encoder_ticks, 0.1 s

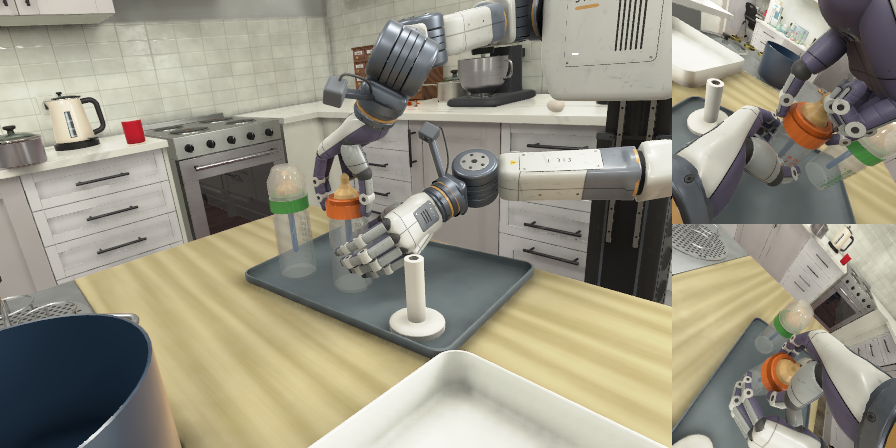R joints 83 2 -88 42 -127 107 -59, 690 -127 141, 0 0 -100, 10 -99 0, 58, tips 15 9 124, 24 82 125, 7 83 125, -9 41 58, -22 41 53. L joints 46 4 -68 71 -18 -46 144, 688 -126 75, 50 -75 -44, -83 -56 -1, 56, tips 15 -12 124, 21 -82 125, 4 -84 125, -12 -81 122, -27 -79 109. Torso joints 696. Camera 1091 370 337, -57 -75 -33, -77 63 -10
2997,2070,1045,2529,603,3264,1375,58,15,9,124,24,82,125,7,83,125,-9,41,58,-22,41,53,2575,2096,1269,2855,1838,1528,3687,56,15,-12,124,21,-82,125,4,-84,125,-12,-81,122,-27,-79,109,696

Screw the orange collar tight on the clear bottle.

2998,2074,1044,2536,603,3259,1371,64,15,5,124,24,86,125,7,87,125,-10,41,58,-21,41,54,2576,2094,1269,2850,1837,1531,3688,41,15,-33,122,20,-70,124,4,-77,124,-12,-79,122,-27,-79,109,696
